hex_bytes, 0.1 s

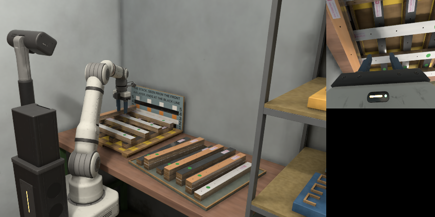R -234 547 1691, 0 100 0, 74 0 -67, 52. Base. Camera 694, 1 30 95, 100 -2 0

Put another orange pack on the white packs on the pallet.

7EB93C8068097FF823868800800800
